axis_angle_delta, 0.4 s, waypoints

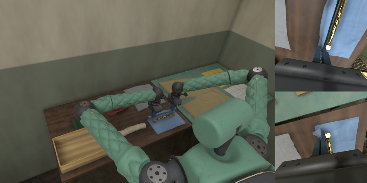R 696 -227 52, 1 1 -100, -99 -15 -1, 2. L 674 -53 50, 0 1 -100, -99 -14 0, 6. Camera -224 486 1073, 72 -32 -62, -35 -93 7

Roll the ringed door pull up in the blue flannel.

right position: -3.5 -0.5 -0.8; rotation: -0.93 -0.02 0.37 0.6; gripper: 0.0
left position: -3.6 -0.5 -0.8; rotation: 0.35 0.93 -0.14 0.3; gripper: 0.3
